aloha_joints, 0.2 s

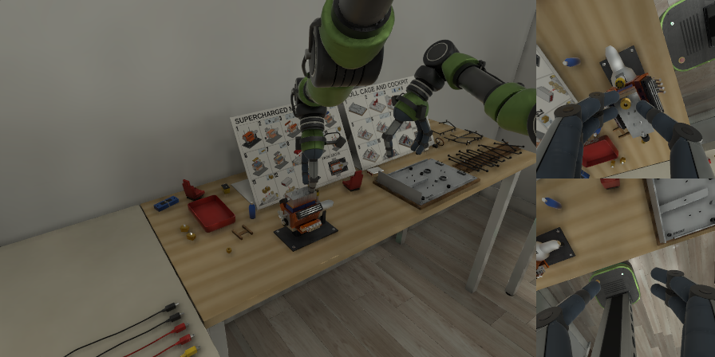R joints 18 -3 104 41 -102 94, 445 -268 1011, 0 0 -100, -24 -97 0, 65, tips 0 -42 145, 12 40 146, -12 40 146. L joints -29 40 30 -1 -109 -1, 537 -29 943, 3 -1 -100, -86 51 -3, 22, tips 0 22 147, 12 -16 147, -12 -17 146. Torso joints 837. Base. Camera -102 480 1421, 75 -44 -50, -52 -85 -3
[-0.505, 0.704, 0.531, -0.020, -1.903, -0.025, 0.17, 0.000, 0.022, 0.147, 0.012, -0.016, 0.147, -0.012, -0.017, 0.146, 0.318, -0.047, 1.824, 0.710, -1.774, 1.646, 0.51, 0.000, -0.042, 0.145, 0.012, 0.040, 0.146, -0.012, 0.040, 0.146, 0.837, 0.000, 0.000, 0.000]

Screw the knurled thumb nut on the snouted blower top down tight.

[-0.438, 0.679, 0.569, 0.306, -1.866, 0.459, 0.14, 0.000, 0.018, 0.146, 0.012, -0.017, 0.147, -0.012, -0.017, 0.146, 0.319, -0.047, 1.824, 0.710, -1.775, 1.645, 0.52, 0.000, -0.042, 0.145, 0.012, 0.041, 0.146, -0.012, 0.040, 0.146, 0.837, 0.000, 0.000, 0.000]
